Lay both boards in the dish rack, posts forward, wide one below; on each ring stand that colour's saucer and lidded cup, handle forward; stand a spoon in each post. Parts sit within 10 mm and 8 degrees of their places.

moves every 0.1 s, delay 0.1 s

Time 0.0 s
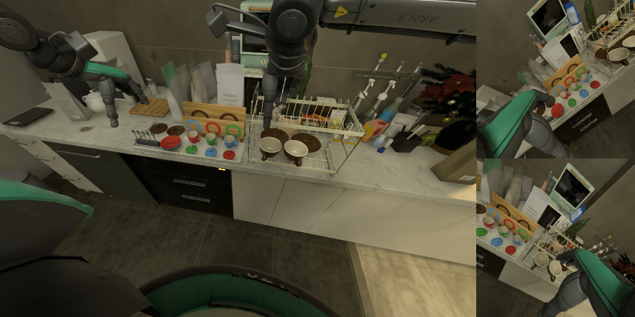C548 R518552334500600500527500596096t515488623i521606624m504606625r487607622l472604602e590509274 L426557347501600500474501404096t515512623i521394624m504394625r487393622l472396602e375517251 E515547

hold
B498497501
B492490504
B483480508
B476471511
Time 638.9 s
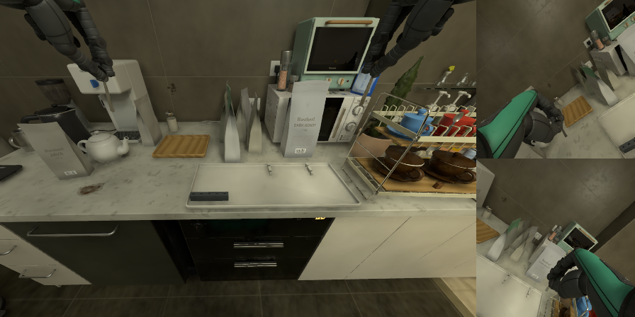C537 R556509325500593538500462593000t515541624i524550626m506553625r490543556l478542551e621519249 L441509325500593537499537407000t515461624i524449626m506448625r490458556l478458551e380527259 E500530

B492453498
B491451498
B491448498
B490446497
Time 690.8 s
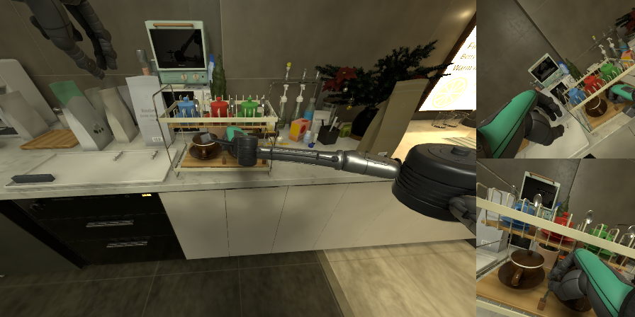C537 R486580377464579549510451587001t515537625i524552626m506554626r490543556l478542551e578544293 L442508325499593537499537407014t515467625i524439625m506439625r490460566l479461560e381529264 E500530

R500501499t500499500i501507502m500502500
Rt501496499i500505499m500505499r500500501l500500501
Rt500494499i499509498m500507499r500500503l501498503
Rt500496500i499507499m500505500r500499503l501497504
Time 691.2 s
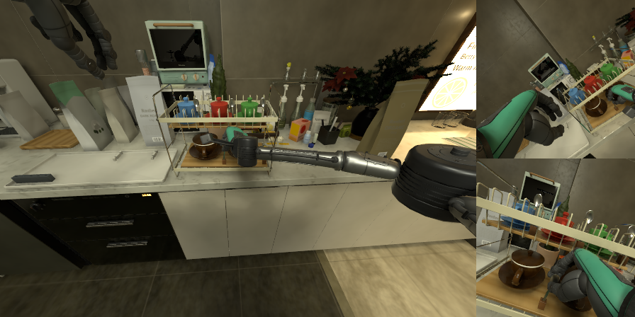C537 R486580377464579549510451587008t515535624i524556626m506558625r490543557l478542552e578544293 L442508325499593537499537407014t515467625i524439625m506439625r490460566l479461560e381529264 E500530

Ri500504500m500502500r500498506l500499504
Rr500499504l500500503
Rt500501500r500500504l500500503
Rr500500502
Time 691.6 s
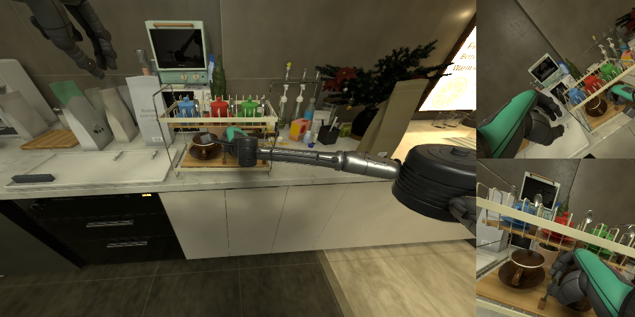C537 R486580377464579549510451587015t515532625i524562626m506562625r490541563l478540556e578544293 L442508325499593537499537407014t515467625i524439625m506439625r490460566l479461560e381529264 E500530

Rr500500502l501500502
Rr500500502
Rl501500501
R505499500r500499501
R514500500l500499501
R521499493
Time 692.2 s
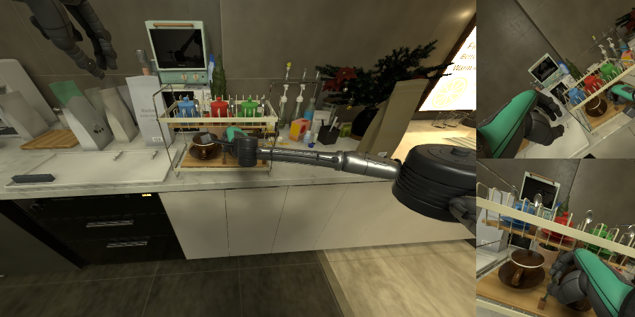C537 R487580377464579549510451587015t515532625i524562626m506562625r490541566l479540559e578544293 L442508325499593537499537407014t515467625i524439625m506439625r490460566l479461560e381529264 E500530

R519496478
R513490462e525493489
R507483452e522489489
R503475449500500499500e519487490
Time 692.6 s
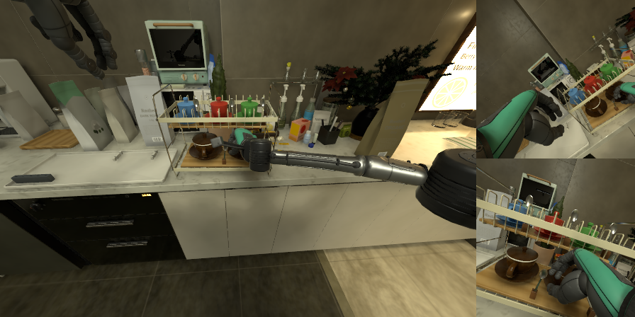C537 R494578369463579549510451586015t515532625i524562626m506562625r490540566l478539560e587544289 L442508325499593537498537407014t515467625i524439625m506439625r490460566l479461560e381529264 E500530

R502468450e516485491
R506464455499500498500e514481491
R515459462498501497500e517477488
R524458469497501495500e522476483
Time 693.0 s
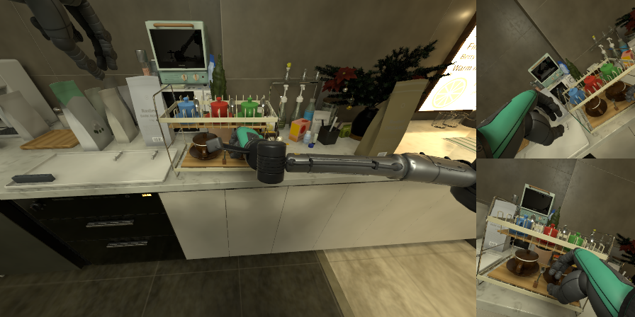C537 R496567350464579550510450586014t515532625i524562626m506562625r490540566l478539560e594538286 L442508325500593537499537407014t515467625i524439625m506439625r490460566l479461560e381529264 E500530

R534460477497501494500e526478477
R540459483497502493500e528479473
R542460487496502492500e525479472
R542459488496502492500
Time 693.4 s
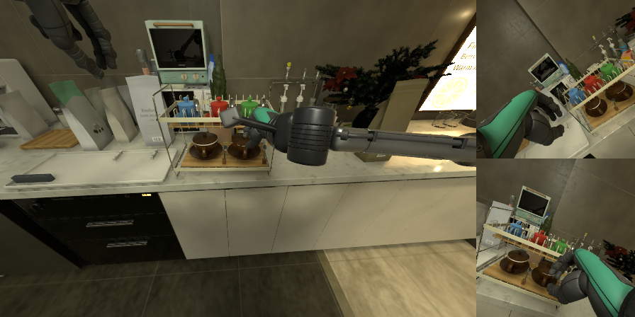C537 R508551340472583548508453588014t515532625i524562626m506562625r490540566l478539560e604529277 L442508325500593537499537407014t515467625i524439625m506439625r490460566l479461560e381529264 E500530

R541460487496501492500
R542462485497501492500
R542462484497502492500
R542462483497502492500
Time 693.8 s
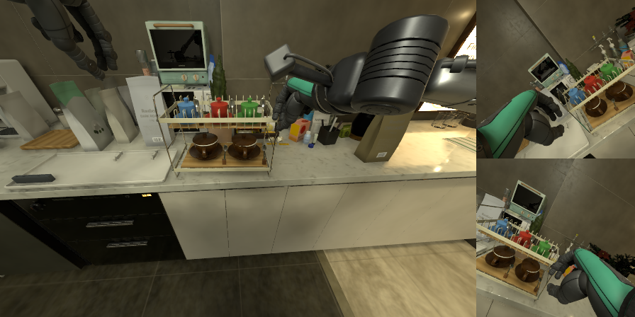C537 R525536335482588544505456590014t515532625i524562626m506562625r490540566l478539560e613524265 L442508326500593537499537407014t515467625i524439625m506439625r490460566l479461560e381529264 E500530

R541462484496502492500
R541463485496502493500
R541463486497502493500e508493479
R537466487497501493500
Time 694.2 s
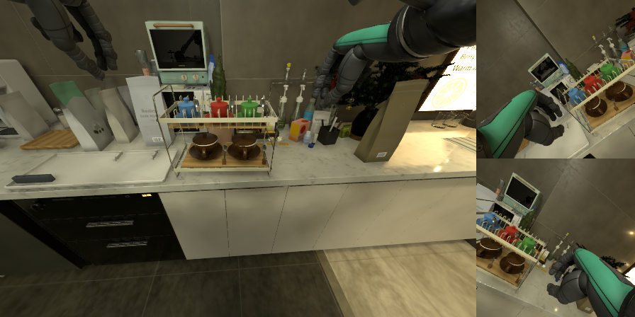C537 R543521328493591540503460591014t515532625i524562626m506562625r490540566l478539560e618522255 L442508326500593537499537407014t515467625i524439625m506439625r490460566l479461560e381529264 E500530

R529473490498501494500
R519483493498501496500
R509492497
hold
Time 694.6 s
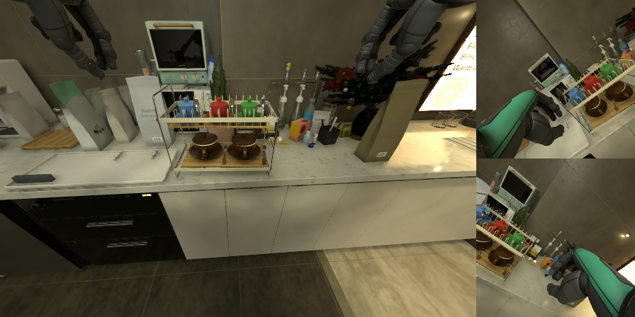C537 R555510324500593538501462593014t515532625i524562626m506562625r490540566l478539560e620520250 L442508325499593537499537407014t515467625i524439625m506439625r490460566l479461560e381529264 E500530

hold
hold
Li500499500
Lt512495500i501490502m501496501r500500501
Lt536481493i503463499m501478505r500501513l500500502
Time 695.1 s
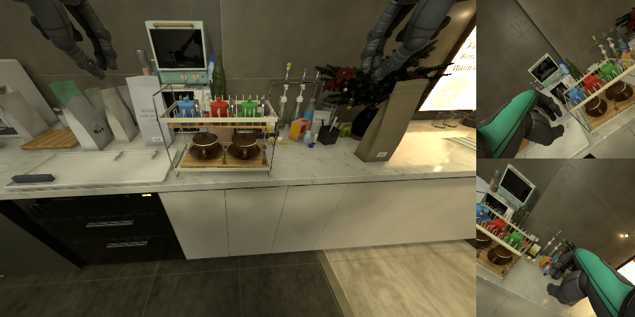C537 R556509323501593537501463593014t515532625i524562626m506562625r490540566l478539560e620519250 L442508325499593537499537407014t515467625i524439625m506439625r490460566l479461560e381529264 E500530

Lt547463478i503435485m500446501r497478546l497494527
Lt536450463i501436474m498424482r493427548l488462544
Lt506448457i500459474m497440477r493398513l477428527
Lt491464469i499483485m498469481r496426489l483428499
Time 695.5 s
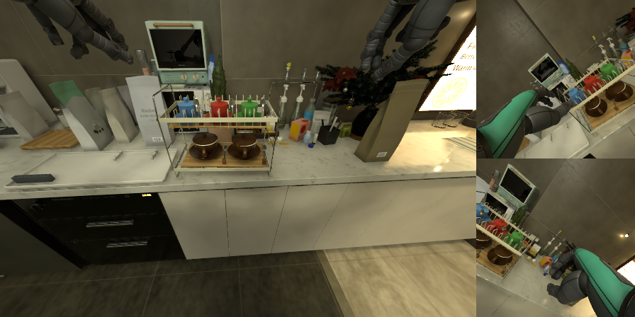C537 R556509323501593537501463593014t515532625i524562626m506562625r490540566l478539560e620519250 L442508325499593537499537407039t566432604i527375614m506383627r487435615l475453590e381529264 E500530

Lt494485486l495460486
Lt499499500i497503504m500503502r500496497l500486489
Lt499515511i492533524m499536517r501520511l502501500
Lt488528514i490566529m500584506r504565513l507534514
